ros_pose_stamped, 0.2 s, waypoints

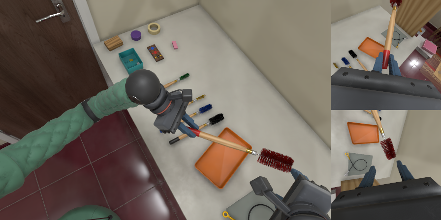R 800 -60 460, 56 25 -79, 65 47 60, 60. L 711 172 350, 47 -59 -65, -78 -63 1, 17. Camera 529 38 927, 22 36 -91, 89 -45 4
right_pose: {position: {x: 0.8003, y: -0.0599, z: 0.4599}, orientation: {x: 0.449, y: 0.834, z: 0.254, w: 0.197}}
right_gripper: {position: 0.0597}
left_pose: {position: {x: 0.7112, y: 0.1721, z: 0.3497}, orientation: {x: 0.822, y: -0.389, z: 0.374, w: 0.182}}
left_gripper: {position: 0.0167}

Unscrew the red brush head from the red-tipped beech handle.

right_pose: {position: {x: 0.8009, y: -0.0599, z: 0.4683}, orientation: {x: 0.430, y: 0.847, z: 0.220, w: 0.222}}
right_gripper: {position: 0.0590}
left_pose: {position: {x: 0.7153, y: 0.1483, z: 0.3687}, orientation: {x: 0.798, y: -0.426, z: 0.376, w: 0.201}}
left_gripper: {position: 0.0000}
